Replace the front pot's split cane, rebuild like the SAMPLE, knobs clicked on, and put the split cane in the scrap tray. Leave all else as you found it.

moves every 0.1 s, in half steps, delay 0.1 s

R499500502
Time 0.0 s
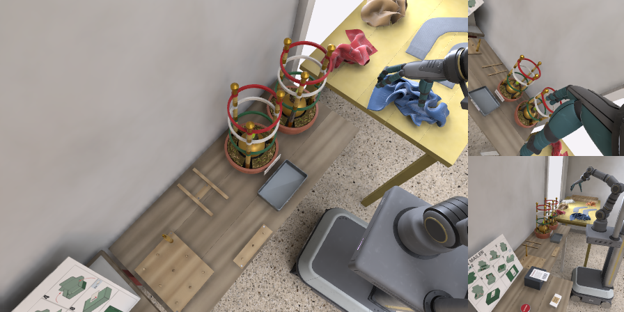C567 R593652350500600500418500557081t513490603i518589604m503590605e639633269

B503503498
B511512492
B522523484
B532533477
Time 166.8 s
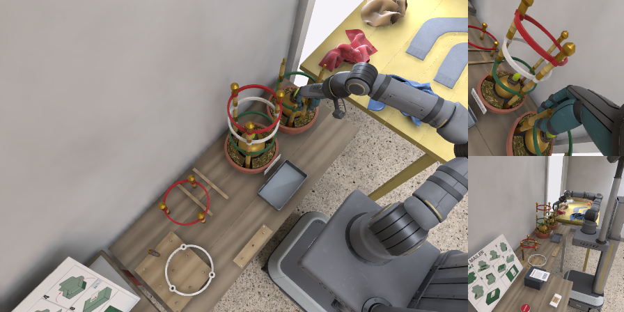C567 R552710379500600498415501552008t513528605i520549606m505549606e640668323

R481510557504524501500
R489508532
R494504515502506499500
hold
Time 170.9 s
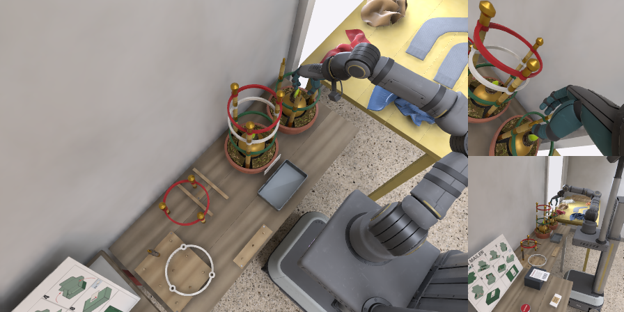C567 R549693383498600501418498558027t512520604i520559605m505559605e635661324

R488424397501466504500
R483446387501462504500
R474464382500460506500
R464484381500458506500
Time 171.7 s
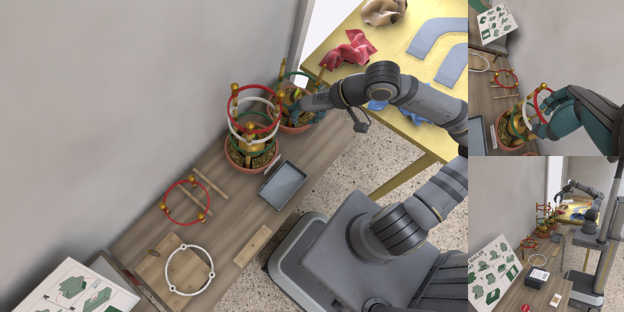C567 R541677345491600502402491517026t513520604i520559605m505559605e640664321

R432550397500462508500e477516535
R428560402498464508500
R427566408498464508500
R426572412498466508500
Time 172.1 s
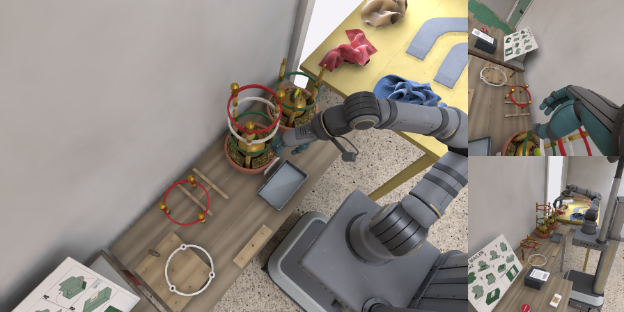C567 R530685327486599499401486495026t513520604i520559605m505559605e636667326

R425578416498466508500
R425584422498468508500
R424588426498468508500
R425590430498470508500
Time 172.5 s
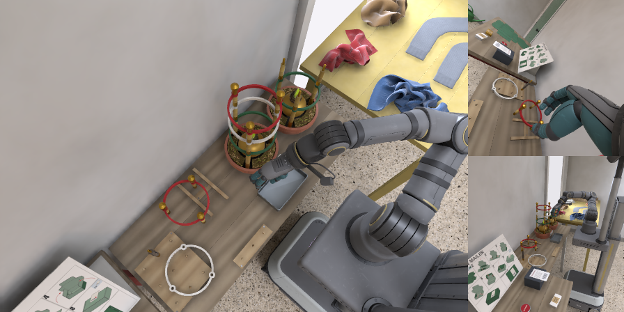C567 R517698311483598495405482475026t513520604i520559605m505559605e626666333

R425594435498470508500e402508542
R426598439496472507500
R426600441496472507500
R424602445496472507500
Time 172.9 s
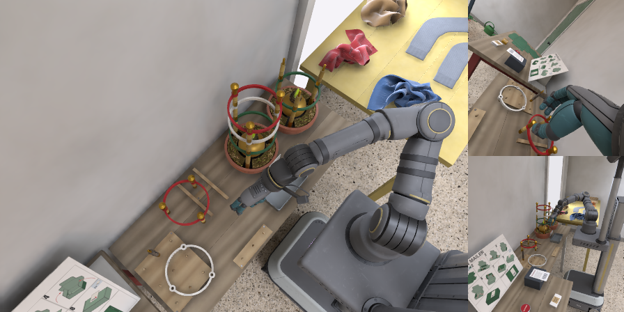C567 R504714299481598490412478459026t513520604i520559605m505559605e610666340

R426602447498474508500
R427606452498474508500
R429608452498474506500e391588510
R428610454498474506500e403612505
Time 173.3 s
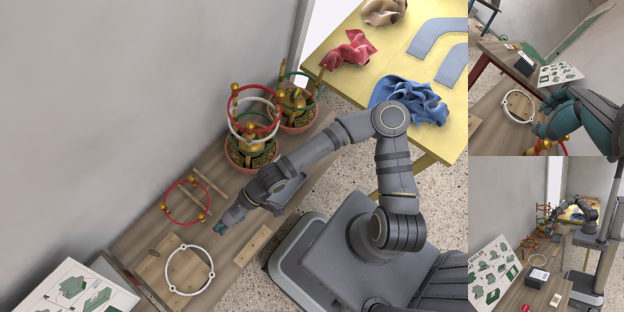C567 R491731289479597485420474445026t513520604i520559605m505559605e589674345

R431610457496476505500e410620493
R438604463498478506500e426612483
R447594468499482504500e437604473
R459574476499486504500e455580475
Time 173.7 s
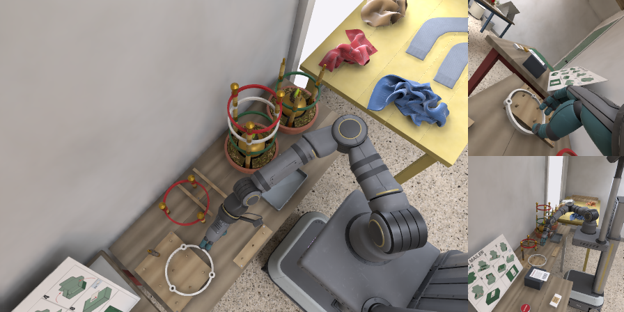C567 R479750281479596479430471435026t513520604i520559605m505559605e573694344

R474558482499490502500e471558479
R486534492
hold
hold
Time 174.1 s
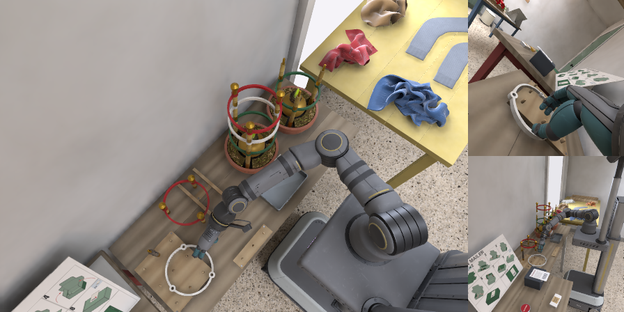C567 R473761278479595477436469430026t513520604i520559605m505559605e567706340

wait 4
R501498502
hold
hold
hold
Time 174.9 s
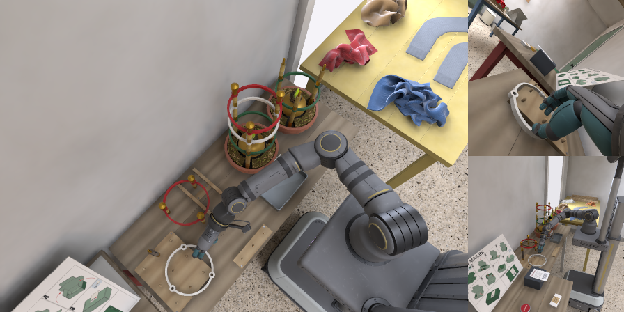C567 R473761278479595478436469430026t513520604i520559605m505559605e567706340

R502522501
R501546502498500499500t500502500i500497500m500498500
R501554502i500499500m500499500
R502542501t501507499i499497500m500497500
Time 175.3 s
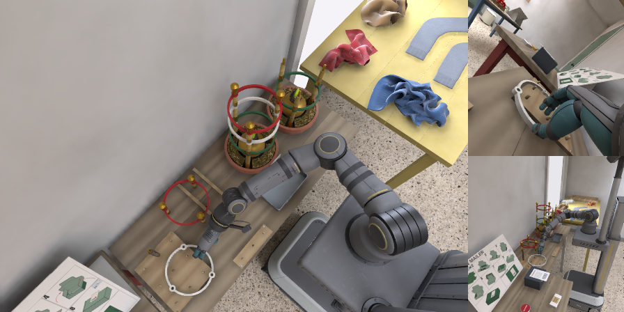C567 R473766278479595477436469430024t513521604i520558605m505558605e567708339

R502522501t500501500i500499500m500501500
Rt500504499i500497499m500498499
Rt500499500i500499500m500499500
Rt500502500i500499500
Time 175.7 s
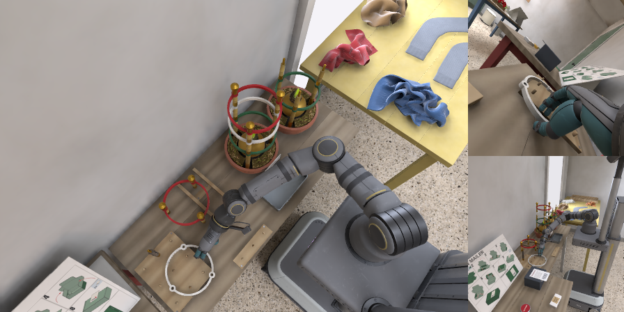C567 R473770278479595477436469430018t513525604i520555605m505556604e567711338

Rt500499501
Rt500503500i500496500m500496500
Rt500503500
Rt500504500i500496500m500496500
Rt500503500i500495500m500496500
Rt500503500m500496500
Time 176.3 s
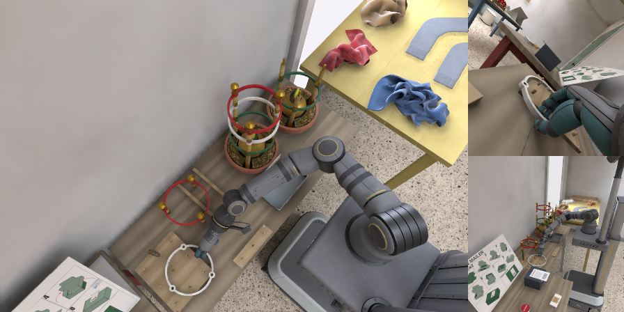C567 R473770278479595477436469430012t513527604i520552605m505552605e567711338

Rt500504500i500495500m500496500
Ri500495500m500496500
Rt500499500i500499500m500496500
Rt500501500i500498500m501500500
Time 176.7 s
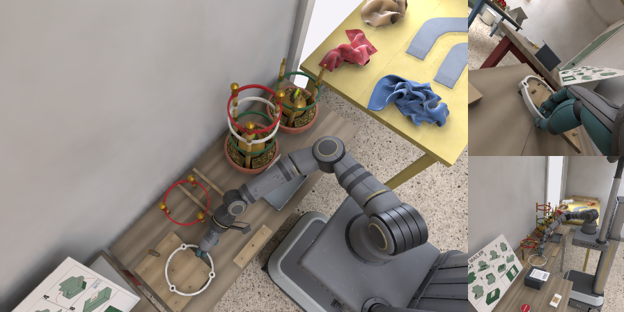C567 R473770278479595477436469430006t513530605i520548606m505548605e567711338

Rt500506498i499497499m500499499
Rt501511496i499495498m500498498
Rt501512496m499496498
Ri499494498
